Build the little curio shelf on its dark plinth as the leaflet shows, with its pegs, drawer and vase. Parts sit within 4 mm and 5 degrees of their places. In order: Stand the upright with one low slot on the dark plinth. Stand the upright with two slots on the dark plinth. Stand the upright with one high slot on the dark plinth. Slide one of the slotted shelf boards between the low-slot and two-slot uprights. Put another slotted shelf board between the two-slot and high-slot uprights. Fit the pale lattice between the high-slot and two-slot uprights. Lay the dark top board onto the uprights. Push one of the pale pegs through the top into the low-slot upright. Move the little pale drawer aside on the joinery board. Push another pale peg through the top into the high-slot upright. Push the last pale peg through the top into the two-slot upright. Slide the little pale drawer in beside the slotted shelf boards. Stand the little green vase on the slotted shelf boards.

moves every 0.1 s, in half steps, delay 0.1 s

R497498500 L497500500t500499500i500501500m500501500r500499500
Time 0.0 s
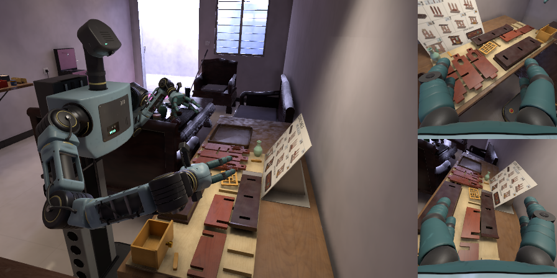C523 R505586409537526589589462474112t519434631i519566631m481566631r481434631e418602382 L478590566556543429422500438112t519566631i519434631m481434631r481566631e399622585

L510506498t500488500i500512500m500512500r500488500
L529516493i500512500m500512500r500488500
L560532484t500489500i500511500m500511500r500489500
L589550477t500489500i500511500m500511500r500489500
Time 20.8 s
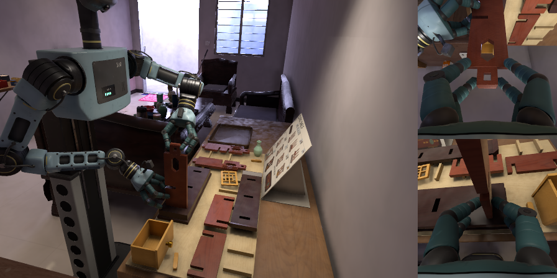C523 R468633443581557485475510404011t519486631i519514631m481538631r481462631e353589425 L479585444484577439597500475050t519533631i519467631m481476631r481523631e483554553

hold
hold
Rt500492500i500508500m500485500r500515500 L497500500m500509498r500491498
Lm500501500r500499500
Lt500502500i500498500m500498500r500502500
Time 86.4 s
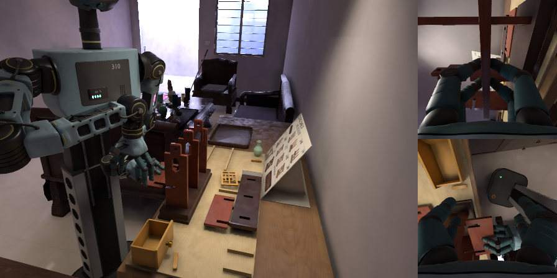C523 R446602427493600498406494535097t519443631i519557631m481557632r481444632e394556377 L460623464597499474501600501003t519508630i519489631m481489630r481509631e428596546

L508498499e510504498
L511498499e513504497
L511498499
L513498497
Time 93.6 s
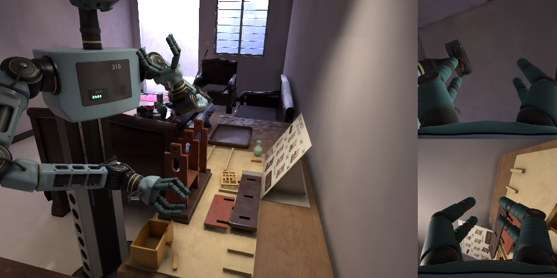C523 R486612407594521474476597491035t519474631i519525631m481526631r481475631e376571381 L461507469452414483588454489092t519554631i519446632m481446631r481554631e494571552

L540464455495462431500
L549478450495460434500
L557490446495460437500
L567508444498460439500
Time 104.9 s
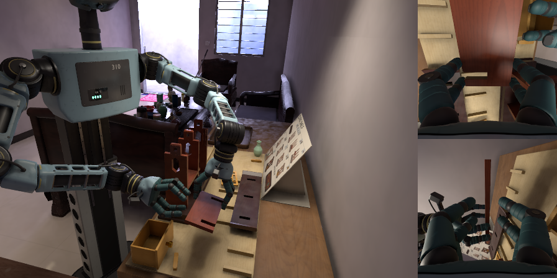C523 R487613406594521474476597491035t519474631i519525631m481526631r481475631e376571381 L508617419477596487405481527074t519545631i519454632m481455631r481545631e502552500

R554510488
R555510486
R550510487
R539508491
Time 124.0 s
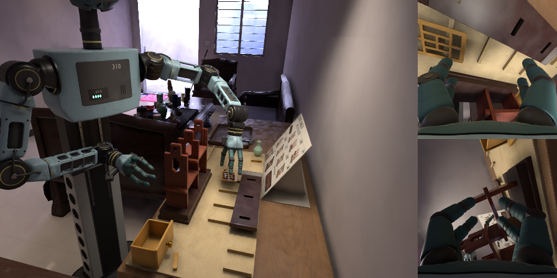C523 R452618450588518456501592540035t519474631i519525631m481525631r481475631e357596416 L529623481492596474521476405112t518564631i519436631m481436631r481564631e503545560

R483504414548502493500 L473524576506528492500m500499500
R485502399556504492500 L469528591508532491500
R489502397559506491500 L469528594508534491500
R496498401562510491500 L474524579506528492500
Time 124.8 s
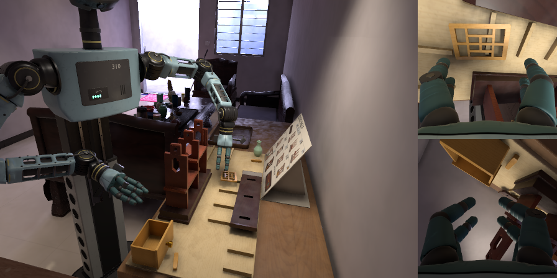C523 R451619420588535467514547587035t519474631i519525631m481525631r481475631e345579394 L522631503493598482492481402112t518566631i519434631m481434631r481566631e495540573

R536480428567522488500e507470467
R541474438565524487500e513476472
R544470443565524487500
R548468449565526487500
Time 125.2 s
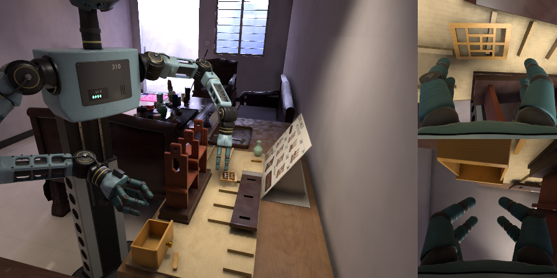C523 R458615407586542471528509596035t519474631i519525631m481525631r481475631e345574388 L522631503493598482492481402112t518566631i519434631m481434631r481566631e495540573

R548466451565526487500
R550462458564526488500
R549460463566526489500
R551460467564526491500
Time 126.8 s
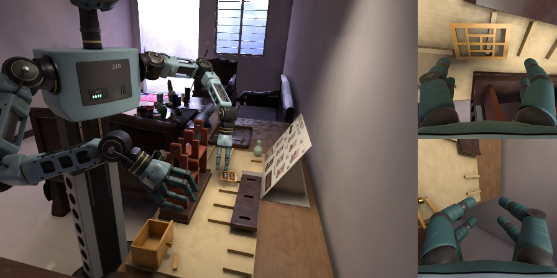C523 R492596389576564498562426474035t519474631i519525631m481525631r481475631e374577385 L522631503493598482492481402112t518566631i519434631m481434631r481566631e495540573

R539496516568532515500
R538496526570530516500e564502519
R538498536571530517500
R539498547572528520500
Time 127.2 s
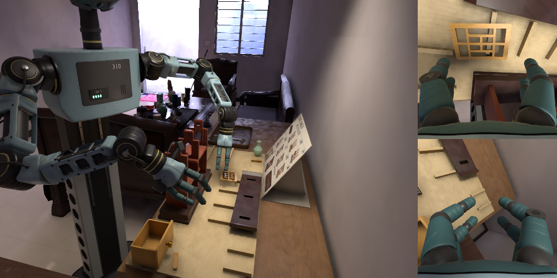C523 R500596393571569513559451436035t519474631i519525631m481525631r481475631e385578389 L522631503493598482492481402112t518566631i519434631m481434631r481566631e495540573

R538496557570526522500
R536494566570524522500
R534492575570522522500
R534486585569520523500
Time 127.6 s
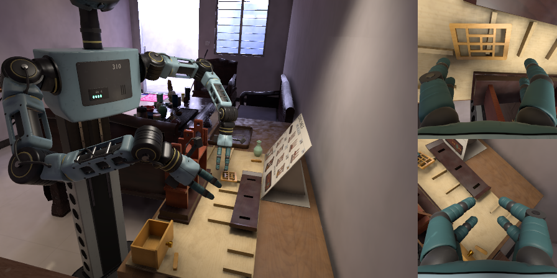C523 R507595403565569532551491415035t519474631i519525631m481525631r481475631e396578394 L522631503493598482492481402112t518566631i519434631m481434631r481566631e495540573

R532482594569516523500
R531478601568516525500
R530474605569514526500
R528468608569512526500
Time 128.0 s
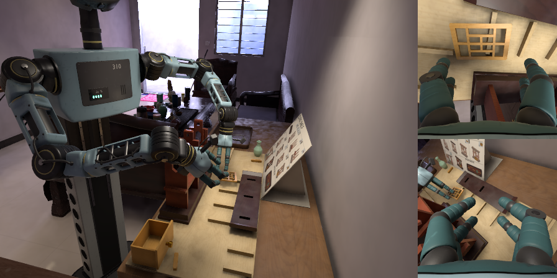C523 R513592420560560552540534415035t519474631i519525631m481525631r481475631e405579402 L522631503493598482492481402112t518566631i519434631m481434631r481566631e495540573

R525462611568510528500
R524458613568508528500
R521454610565506528500
R516460594556504523500
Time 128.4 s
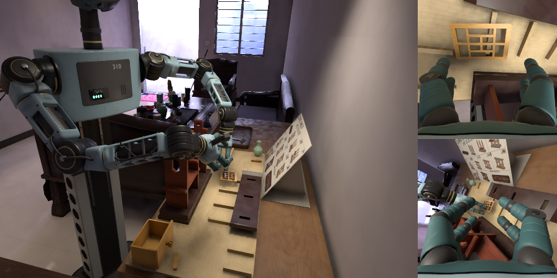C523 R518586440555545571527571435035t519474631i519525631m481525631r481475631e413579411 L522631503493598482492481402112t518566631i519434631m481434631r481566631e495540573

R511470571543502517500
R505482541525502510500
hold
hold
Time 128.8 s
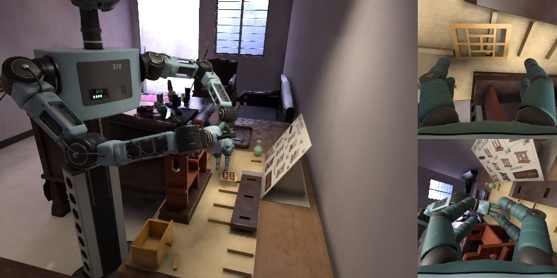C523 R520581451552533579518586453035t519474631i519525631m481525631r481475631e417578419 L522631503493598482492481402112t518566631i519434631m481434631r481566631e495540573

hold
hold
hold
hold
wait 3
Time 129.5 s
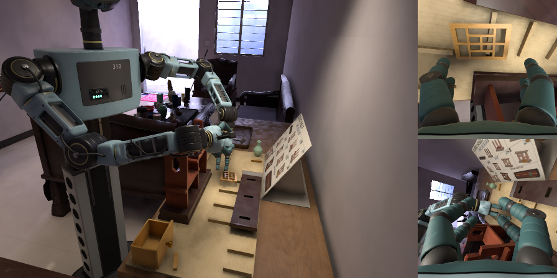C523 R520581452552532579517587453035t519474631i519525631m481525631r481475631e417578419 L522631503493598482492481402112t518566631i519434631m481434631r481566631e495540573

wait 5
Lt500488500i500512500m500512500r500488500
hold
Lt500489500i500511500m500512500r500489500
Lt500490499i500510499m500511499r500490499
Lt500489498i500511499m500511499r500490499
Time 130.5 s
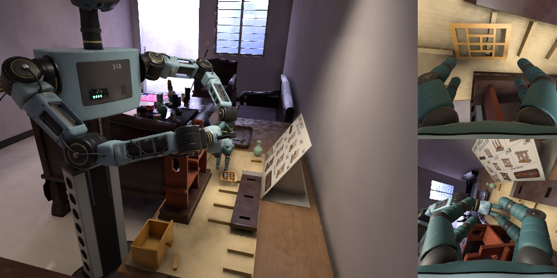C523 R520581452552532579517587453035t519474631i519525631m481525631r481475631e417578419 L522631503493598482492481402093t518554632i519445631m481445631r481555632e495540573

Lt500489494i500511496m500512494r500490497
Lt500486486i500512488m500513487r500489489
Lt500495491i500507491m500507491r500487486
Lt500496492i500505491m500505492r500494491
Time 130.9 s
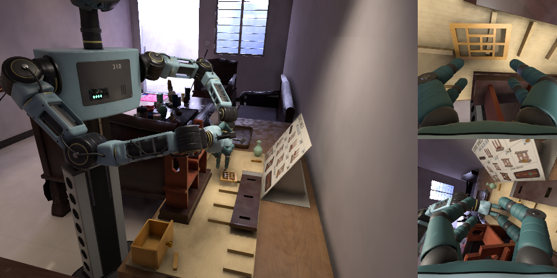C523 R520581452552532579517587453035t519474631i519525631m481525631r481475631e417578419 L522631503493598482492481402065t518539625i519458627m481459626r481543628e495540573

Lt500497496i500506493m500505494r500494493
Lt500495499i500507499m500507498r500495500
Lt500498499i500504497m500503498r500498498
Lt500495498i500507498m500506498r500493498
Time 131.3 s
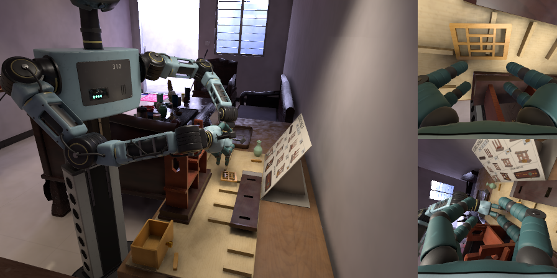C523 R520581452552532579517587453035t519474631i519525631m481525631r481475631e417578419 L522631503493598482492481402051t518533617i519466618m481466618r481534618e495540573

Lt500502499i500498499m500498499r500502499
Lt500501500i500499499m500498499r500501499
Lt500502500
Li500499499r500501499
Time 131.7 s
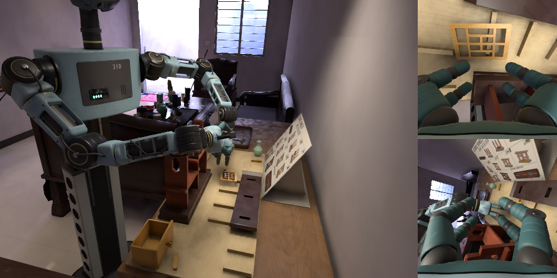C523 R520581452552532579517587453035t519474631i519525631m481525631r481475631e417578419 L522631503493598482492481402049t518533617i519468617m481467616r481533617e495540573

L496498499
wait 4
L497502500
L497510500
L497518500
L499526502
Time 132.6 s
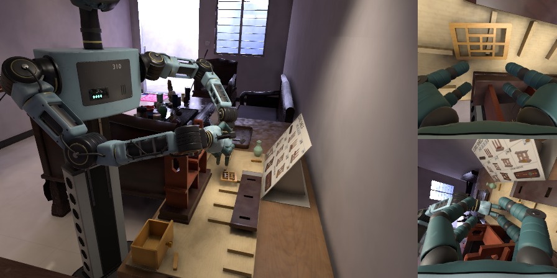C523 R520581452552532579517587453035t519474631i519525631m481525631r481475631e417578419 L522631503493598482492481402050t518533616i519467616m481467616r481533616e495540573

L499530502
L497532503
L497534503
L497532503
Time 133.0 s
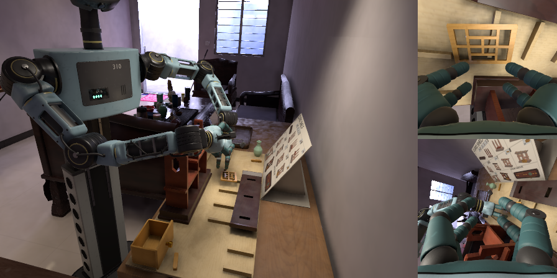C523 R520581452552532579517587453035t519474631i519525631m481525631r481475631e417578419 L522637504493598482492481402050t518533616i519467616m481467616r481533616e496542571

L499532502
L496530499
L497528497
L497522497
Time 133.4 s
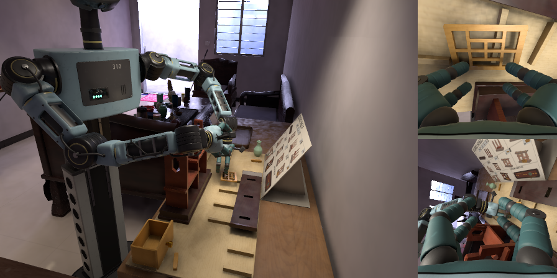C523 R520581452552532579517587453035t519474631i519525631m481525631r481475631e417578419 L522642504493598482492481402050t518533616i519467616m481467616r481533616e497545570

L497520497
L495516496
L494512498
hold
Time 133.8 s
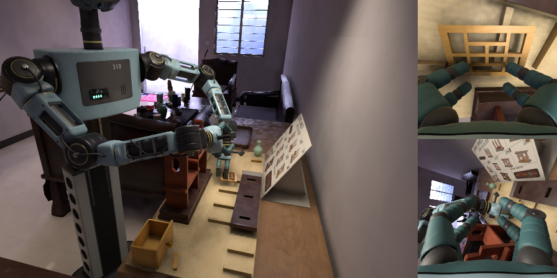C523 R520581452552532579517587453035t519474631i519525631m481525631r481475631e417578419 L522646503493598482492481402050t518533616i519467616m481467616r481533616e497547568

hold
hold
Li500506495m500506495r500494495
hold
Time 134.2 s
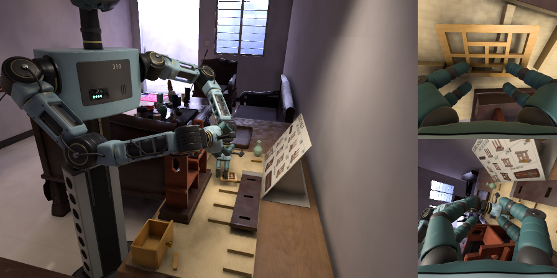C523 R520581452552532579517587453035t519474631i519525631m481525631r481475631e417578419 L522647503493598482492481402049t518533616i519467616m481467616r481533616e497547568

hold
L498498499i500499500m500503497r500497497
Lm500503498r500497498
Li500498502m500503498r500497498
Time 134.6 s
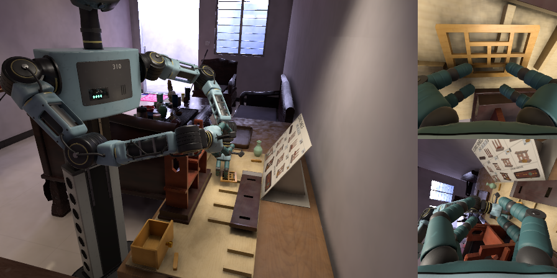C523 R520581452552532579517587453035t519474631i519525631m481525631r481475631e417578419 L522647503493598482492481402045t518533616i519472612m481473611r481527611e497547568

Lm500503498r500497498
Lm500503499r500497499
Lm500504499r500496499
Lm500505500r500495500
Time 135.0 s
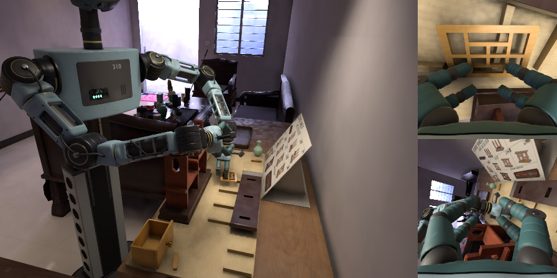C523 R520581451552532579517587453035t519474631i519525631m481525631r481475631e417578419 L522647503493598482492481402046t518533616i519470614m481477609r481523609e497547568

Lm500505500r500495500
Lm500505500r500495500
Lm500505500r500495500
Lm500505500r500495500
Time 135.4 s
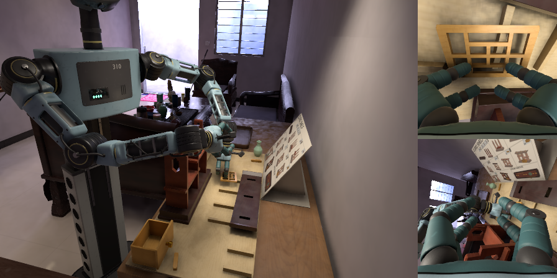C523 R520581452552532579517587453035t519474631i519525631m481525631r481475631e417578419 L522647503493598482492481402046t518533616i519470614m481482609r481518609e497547568

Lm500505500r500495500
Lm500505500r500495500
Lm500505500r500495500
Lm500505500r500495500
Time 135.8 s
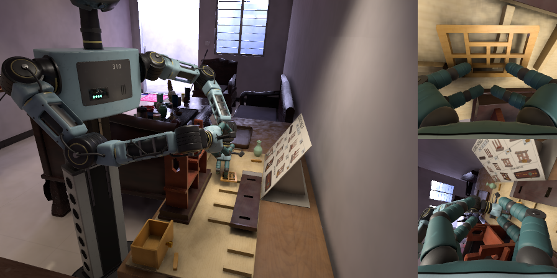C523 R520581452552532579517587453035t519474631i519525631m481525631r481475631e417578419 L522647503493598482492481402046t518533616i519470614m481488609r481512609e497547568

Lm500505500r500495500
Lm500505500r500495500
Lt500499500i500501500m500501500r500499500
Lt500496498i500505498m500502498r500498498
Lt500493497i500509496m500504496r500496496
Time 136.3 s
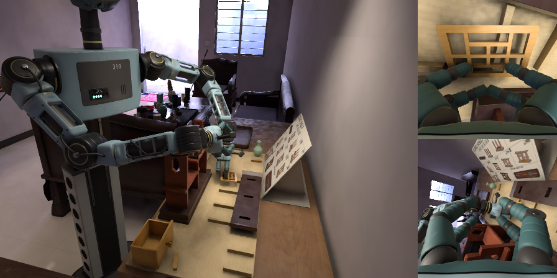C523 R520581452552532579517587453035t519474631i519525631m481525631r481475631e417578419 L522647503493598482492481402046t518533616i519470614m481493609r481507609e497547568

Lm500505496r500495496
hold
hold
L497490500
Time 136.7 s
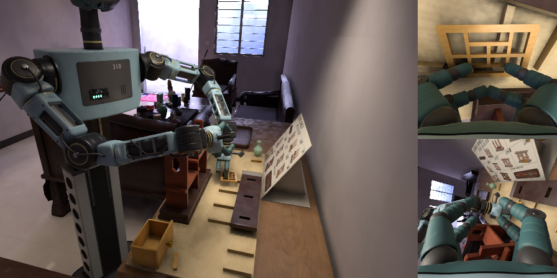C523 R520581452552532579517587453035t519474631i519525631m481525631r481475631e417578419 L522647503493598482492481402042t519531615i519472613m481494608r481506608e497547568

L497480500
L498464499500502500500
L502450494500506497500
L518430484499516492500
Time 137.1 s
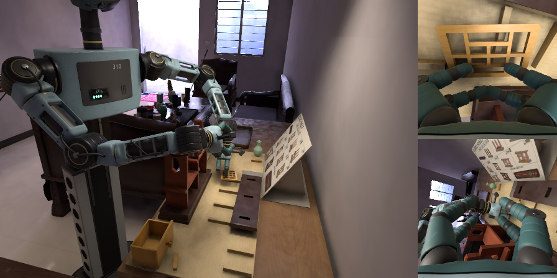C523 R520581452552532579517587453035t519474631i519525631m481525631r481475631e417578419 L522645503493598482492481402042t519531615i519472613m481494608r481506608e497546569

L533412473496530486500
L549398460494544479500
L555392452492552475500
L551394451492556472500
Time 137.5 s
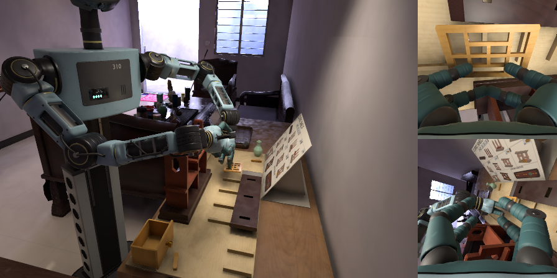C523 R520581452552532579517587453035t519474631i519525631m481525631r481475631e417578419 L527631499497598481476481405042t519531615i519472613m481494608r481506608e497542570

L539400452490558471500
L524410458491560470500
L512420460491560470500
L502424463491562470500
